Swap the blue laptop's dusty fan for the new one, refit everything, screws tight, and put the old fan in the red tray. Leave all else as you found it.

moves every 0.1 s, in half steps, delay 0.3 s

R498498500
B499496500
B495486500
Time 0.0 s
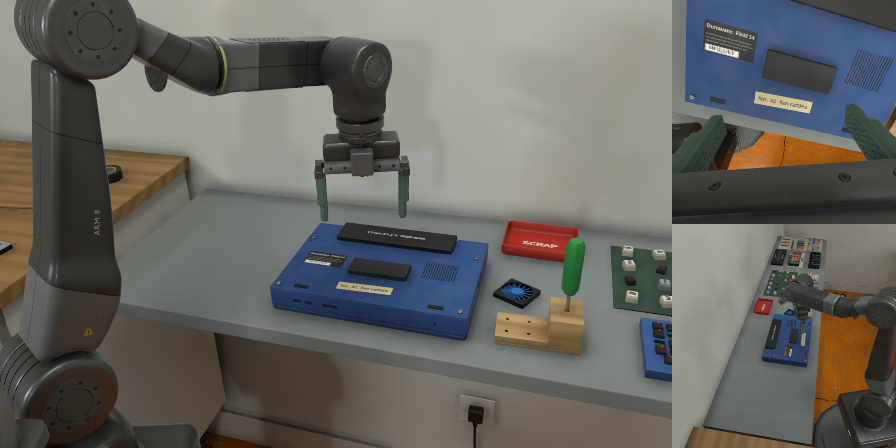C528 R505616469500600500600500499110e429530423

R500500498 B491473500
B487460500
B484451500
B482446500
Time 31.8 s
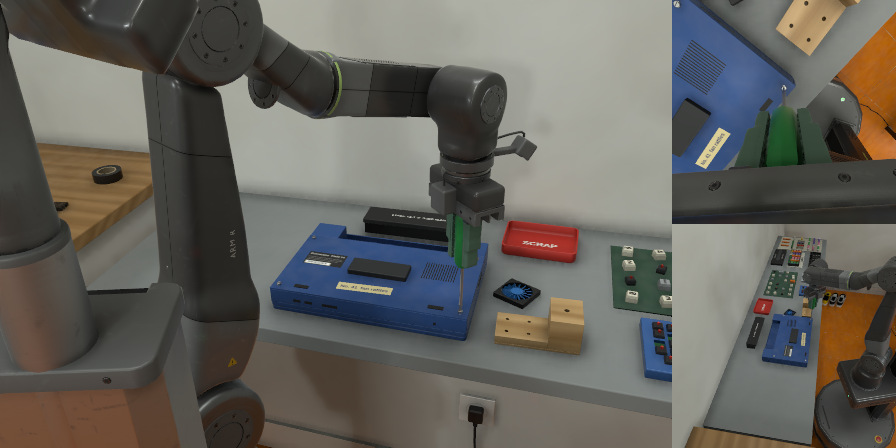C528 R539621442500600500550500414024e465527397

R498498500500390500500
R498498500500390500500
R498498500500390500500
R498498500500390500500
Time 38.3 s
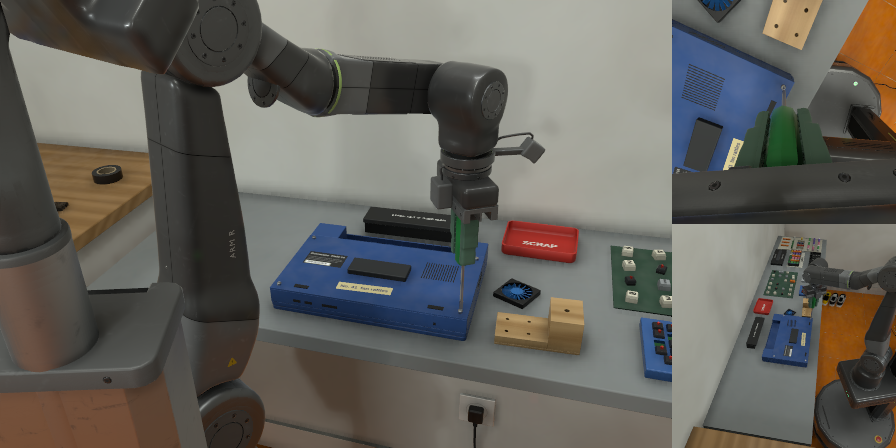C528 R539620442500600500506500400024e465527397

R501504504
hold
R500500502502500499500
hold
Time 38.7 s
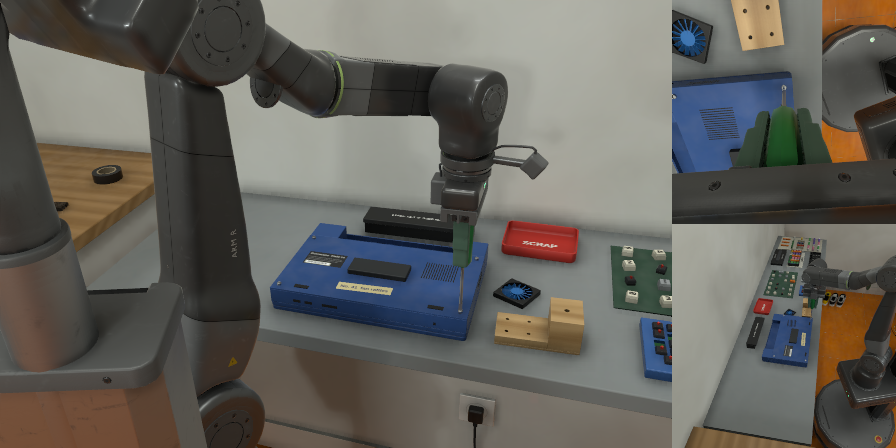C528 R539621442500600500466500406024e466527398

R500500502502492499500
R498498500502454499500
R497498497502412499500
R499498498502394499500
R498498500500390500500
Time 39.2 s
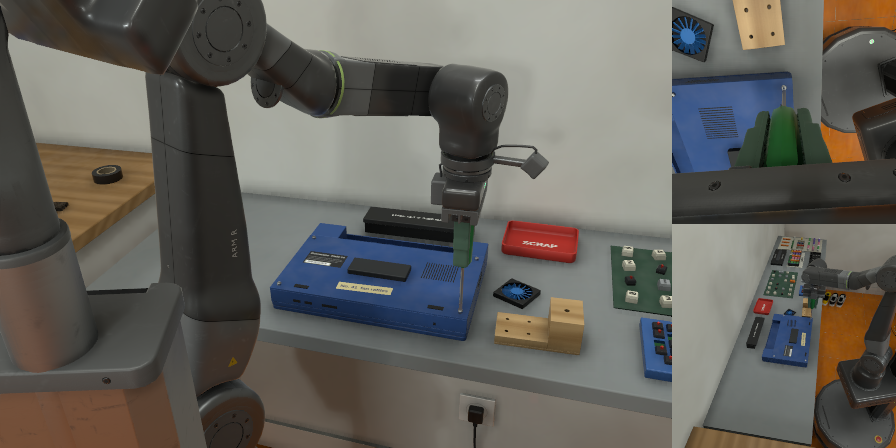C528 R539621442500600499473499404024e466527398

R498498500500390500500
R498498500500390500500
R498498500500390500500
R498498500500390500500
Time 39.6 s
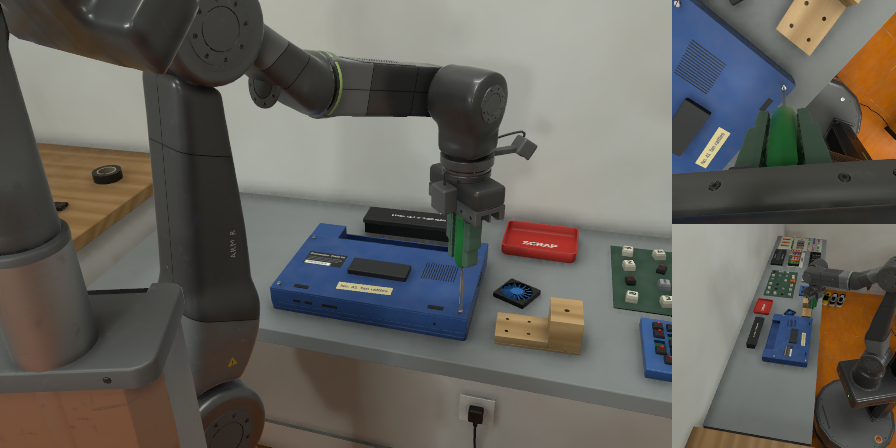C528 R539621442500600500551500414024e465527397

R498498500500392500500
R498498500500392500500
R498498500500390500500
R498498500500390500500
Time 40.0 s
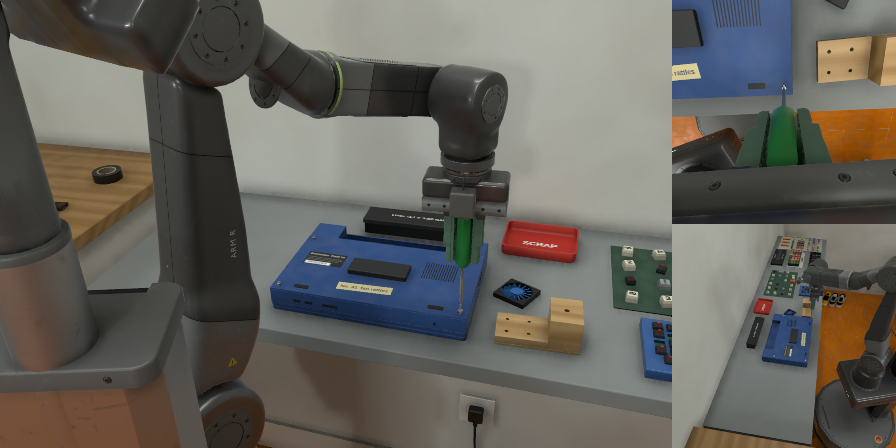C528 R539621442500600500598500480024e465527397

R498498500500390500500
R498498500500390500500
R498496500500390500500
R498496500500402500500
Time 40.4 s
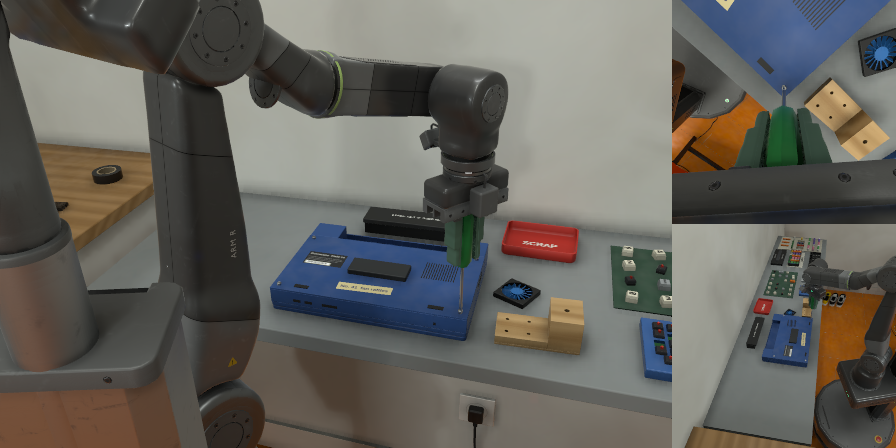C528 R539621442500600500580500560024e465527397

R498494500500464500500
R498492500500532500500
R496494499500580500500
R496496499500606500500
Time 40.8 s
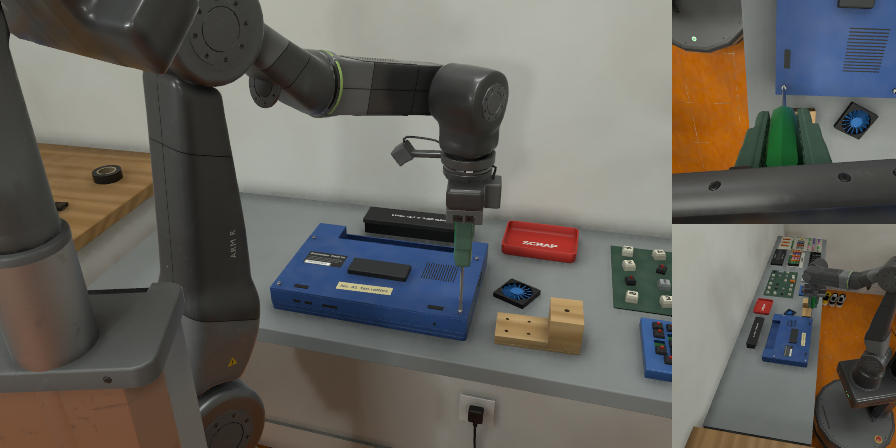C528 R539620442500600500520500598024e465527397

R498498500500614500500
R498498500500616500500
R498498500500616500500
R498498501500616500500
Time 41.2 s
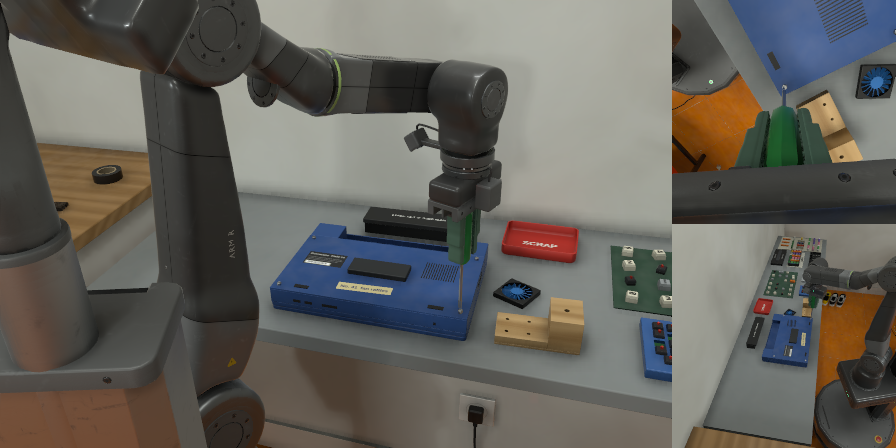C528 R539619442500600500575500567024e465527397

R498500501500616500500
R498500500500616500500
R498498500500616500500
R498498500500616500500
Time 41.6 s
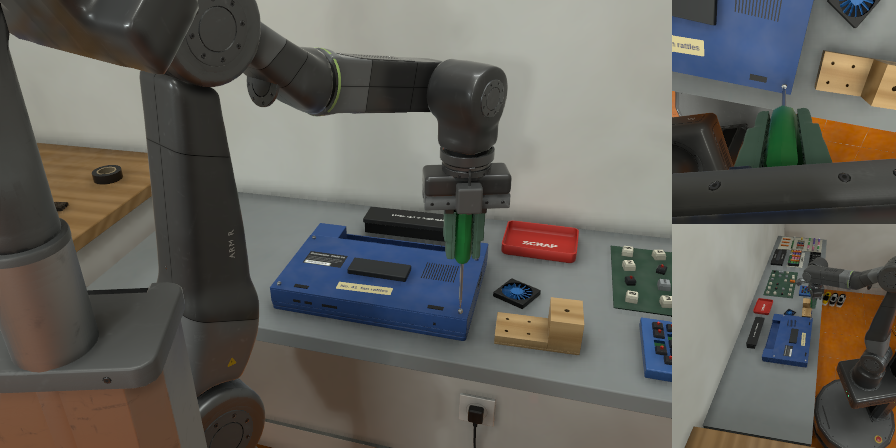C528 R539619442500600500599500484024e465527397

R498500500500618500500
R499502498500618500500
R499504498500616500500
R498504500500608500500
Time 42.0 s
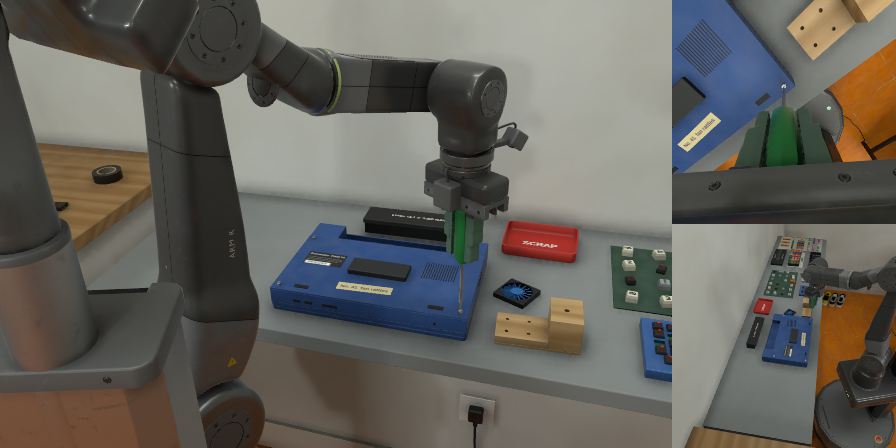C528 R539619442500600500549500413024e465527397

R499504504500566498500
R501504506500522498500
hold
R500500502502500500500
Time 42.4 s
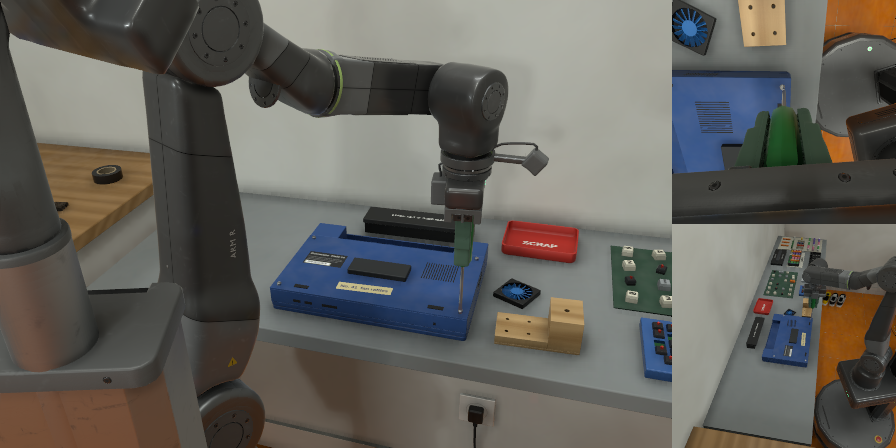C528 R539620442500600500470500405024e465527397

hold
hold
R498498500502454499500
R497498497502406499500
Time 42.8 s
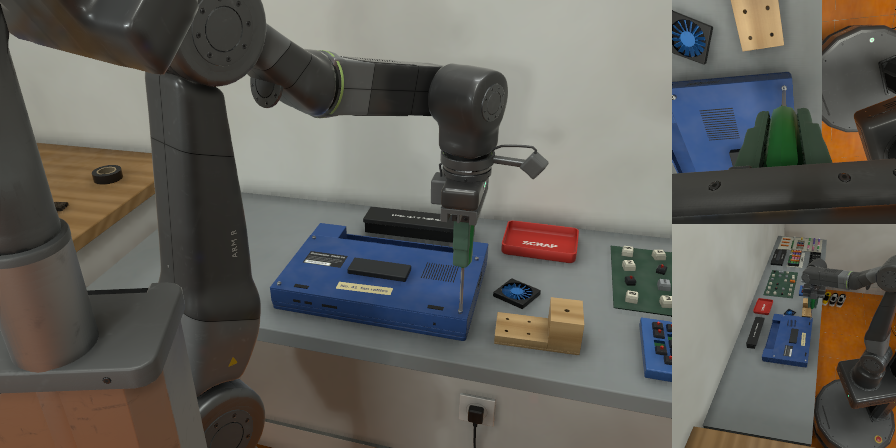C528 R539621442500600499466499406024e466527398

R497498497502392500500
R498498500500392500500
R498498500498390500500
R498498500500390500500
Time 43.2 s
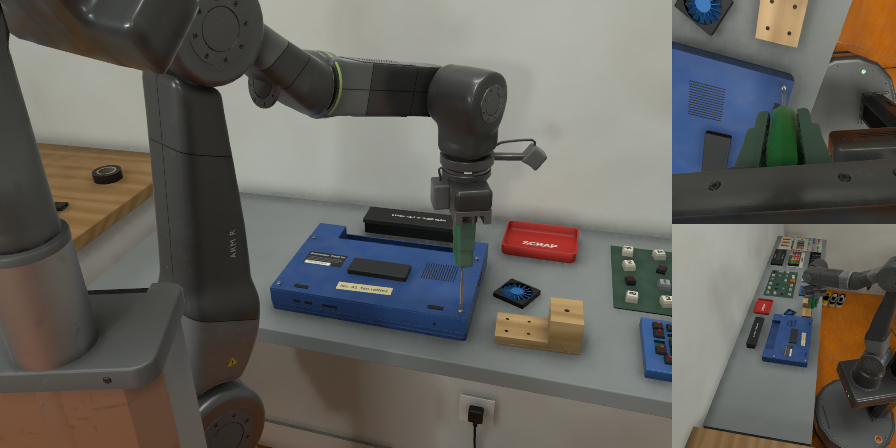C528 R539621442500600500501500400024e465527397

R498498500500392500500
R498498500500390500500
R498498500500390500500
R498498500500390500500
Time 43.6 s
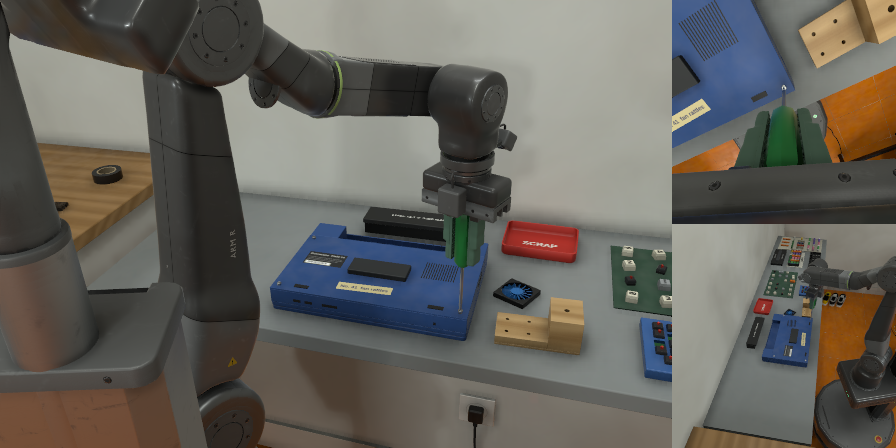C528 R539621442500600500581500442024e465527397

R498498500500390500500
R498498500500390500500
R498498500500390500500
R498498500500392502500
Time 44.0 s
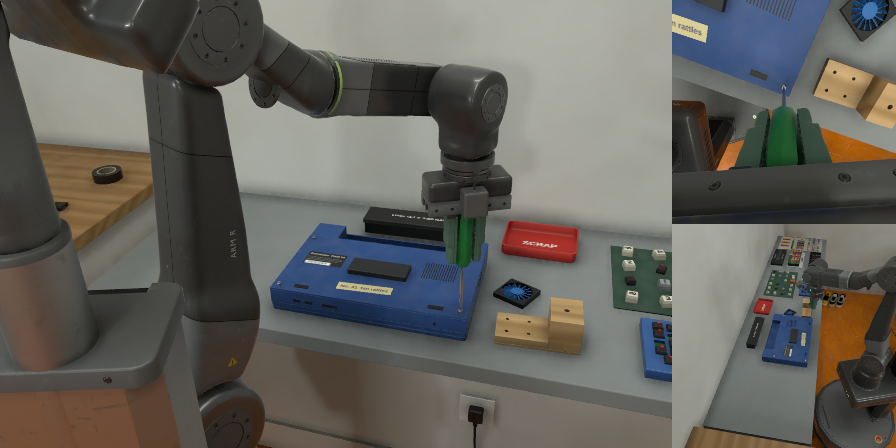C528 R539621442500600500598500522024e465527397

R498498500500392502500
R498498500500402500500
R496494499500462500500
R496490499500532500500
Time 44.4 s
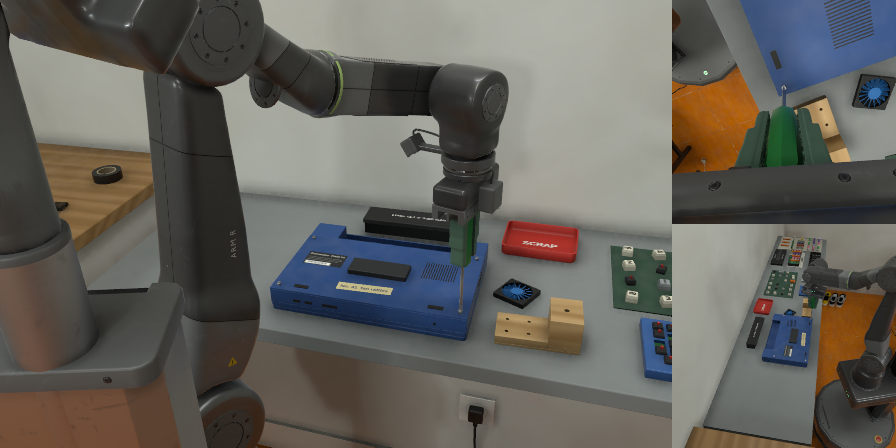C528 R539621442500600500549500587024e466527398

R498492500500580500500
R498496500500606500500
R498498500500614500500
R498498500500616500500
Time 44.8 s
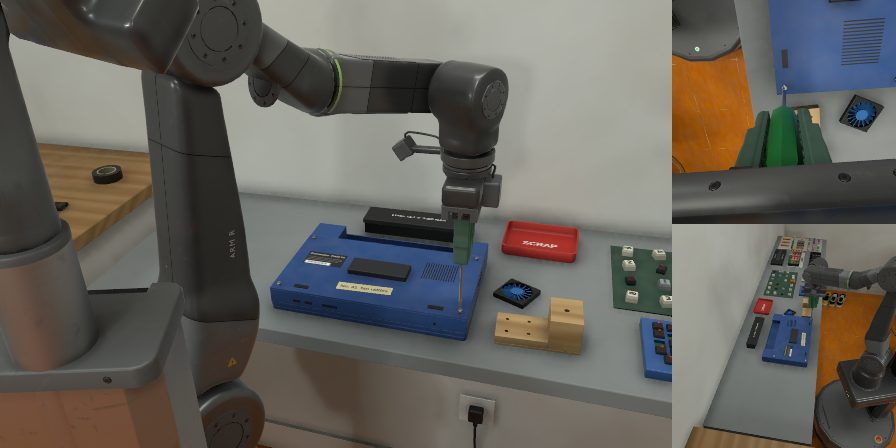C528 R539620442500600500532500595024e465527397

R498500500500616500500
R498500500500616500500
R498498501500616500500
R498498501500616500500
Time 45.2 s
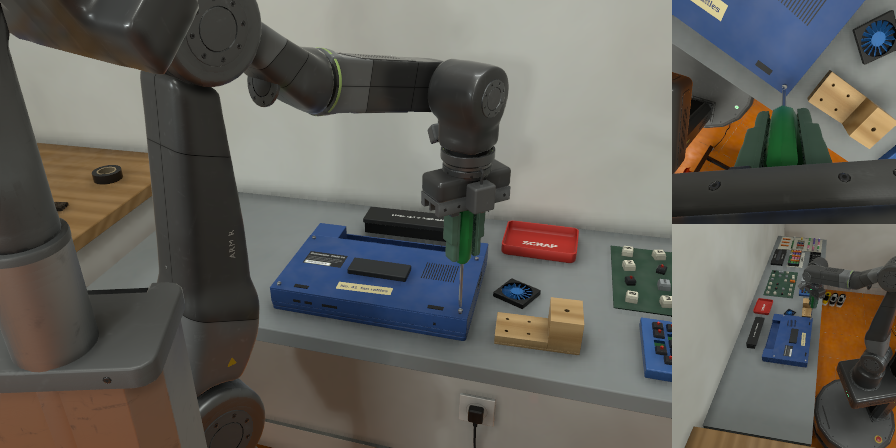C528 R539619442500600500596500528024e465527397

R498498500500616500500
R498500500500616500500
R498500500500616500500
R499502498500618500500
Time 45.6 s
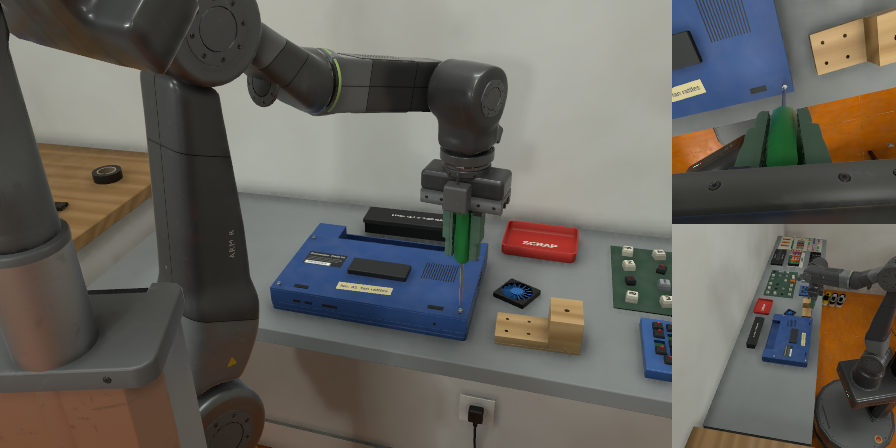C528 R539619442500600500582500443024e465527397

R499502498500618500500
R498502500500608500500
R499504504500566500500
R501506506500522500500
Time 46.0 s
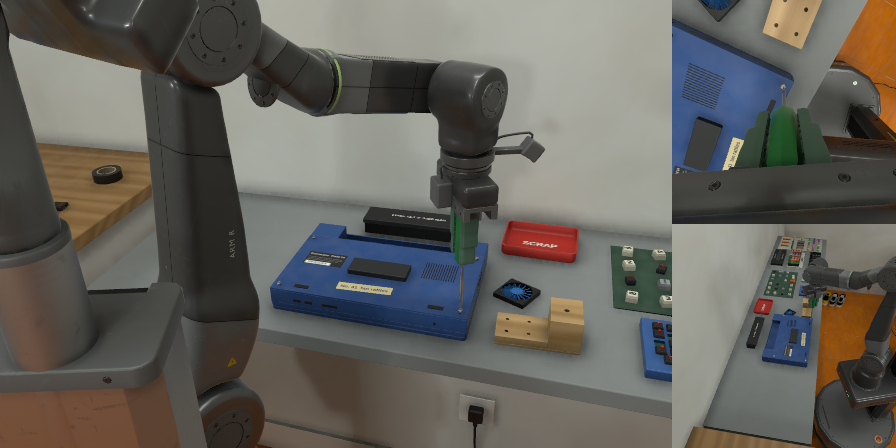C528 R539620442500600500506500400024e465527397

hold
hold
R500500502502500499500
hold
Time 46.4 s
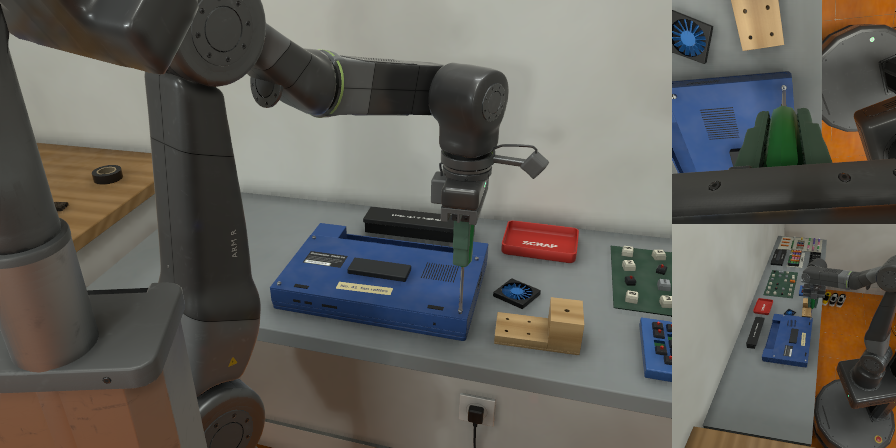C528 R539621442500600499466499406024e466527398

R500500502502492499500
R498498500502454499500
R497498497502412499500
R497498497502394499500
R498498500500390500500
R498498500500390500500
